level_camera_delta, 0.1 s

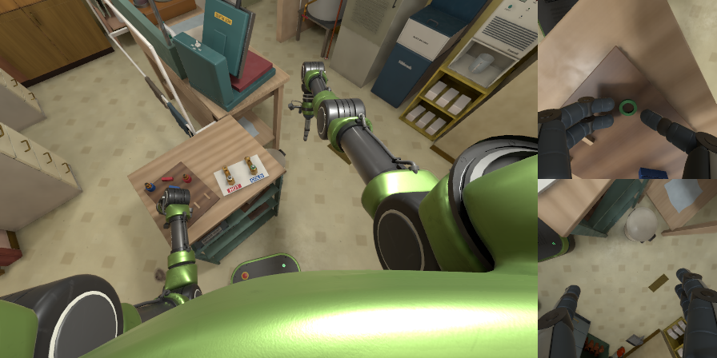R 164 753 650, -1 100 10, -3 -10 99, 126, tips 0 -75 146, 12 74 147, -12 74 147. L -393 903 256, 0 100 0, -100 0 3, 31, tips 0 24 129, 12 -24 131, -12 -24 131. Base. Camera 919, 0 90 44, 100 0 0

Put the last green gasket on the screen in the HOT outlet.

R500500500 L500507500500500500501t500500500i500500500m500500500 B500500500
